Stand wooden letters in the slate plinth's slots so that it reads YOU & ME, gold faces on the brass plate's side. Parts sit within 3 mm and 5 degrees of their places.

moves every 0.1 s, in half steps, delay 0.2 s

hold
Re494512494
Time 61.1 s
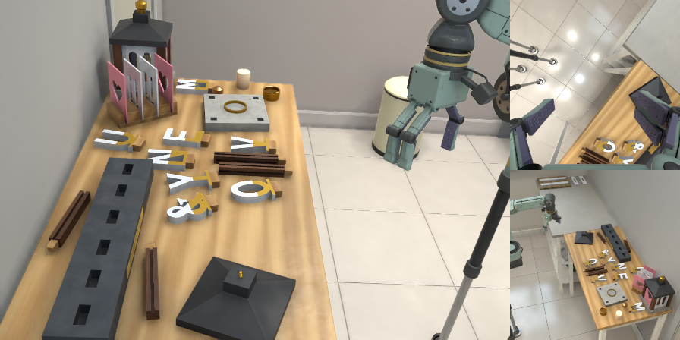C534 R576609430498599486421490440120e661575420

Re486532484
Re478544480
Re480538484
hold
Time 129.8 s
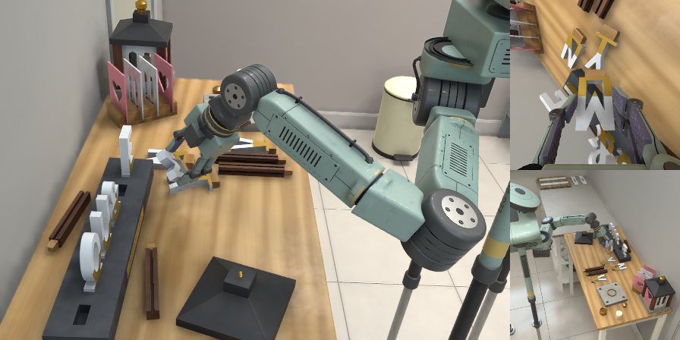C534 R474640465449580531545556430056e577621401

R452480498450524532500
R452480498448524530500
R454482498448522528500
R454490496452520524500e478466508
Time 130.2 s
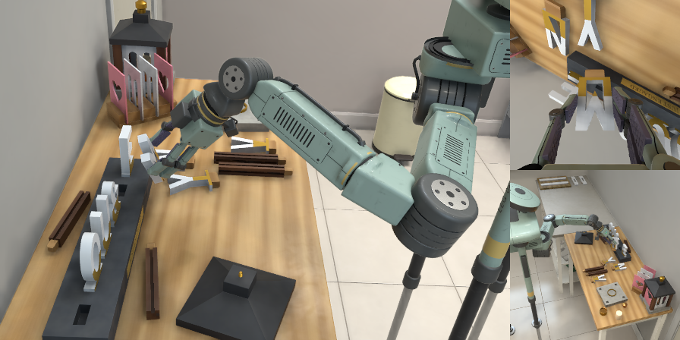C534 R464636465435574515519535408056e572614402

R458502498460516518500
R466514498470510514500
R476526500482506508500
R486524500490502504500
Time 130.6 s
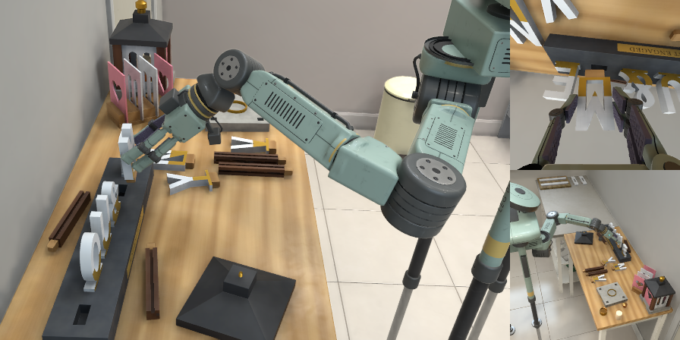C534 R454635464425566502502505400056e567609404

hold
R500502500
hold
hold
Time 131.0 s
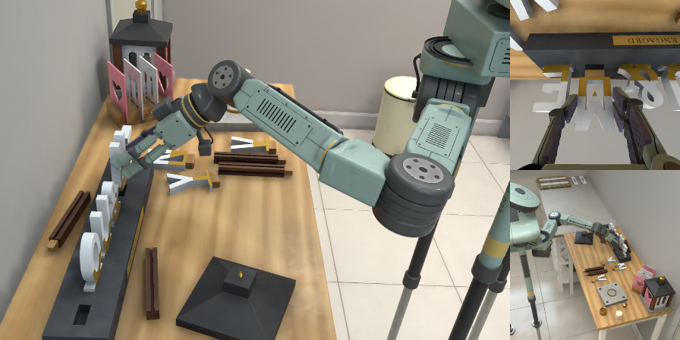C534 R452639464423564499501498400056e565610405

R502502500
R502506500
R502510500
R502512500
R502512500502500502500
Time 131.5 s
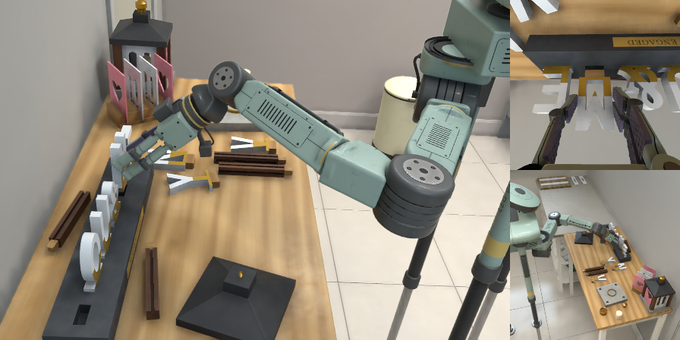C534 R452640464423564499501499400056e566611404

R500512500
R500512500
R500512500
R500512500
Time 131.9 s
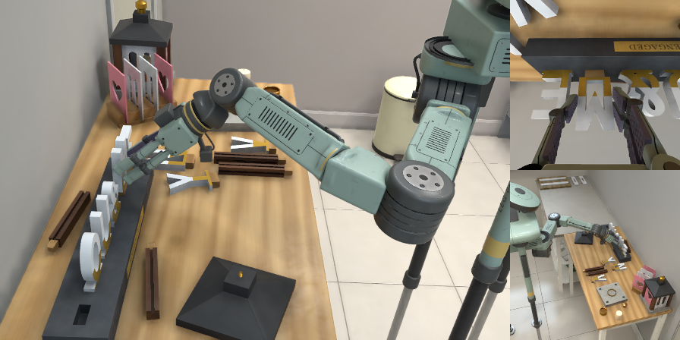C534 R452642464422563499501499400056e566613404

R500510500e500498500
R500510500
R500510498
R502510498
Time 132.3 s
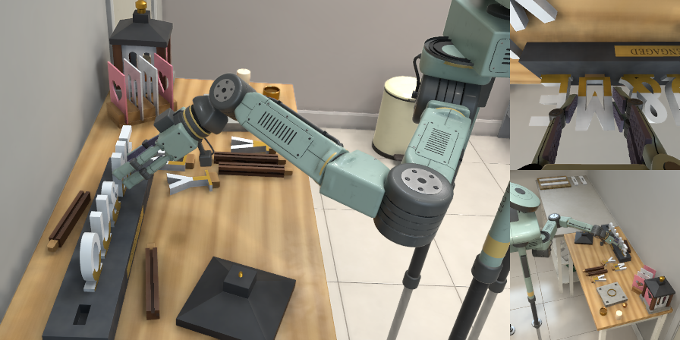C534 R452645464422563499501499400056e566614404

hold
hold
R500502500500500498510
R500502500500500498506
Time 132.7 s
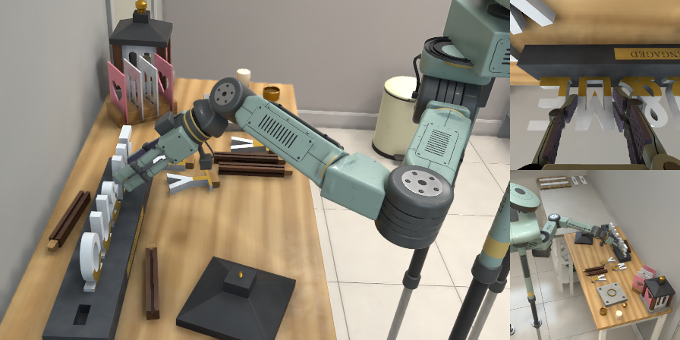C534 R452646464422563499501499400056e567615404

hold
hold
hold
hold
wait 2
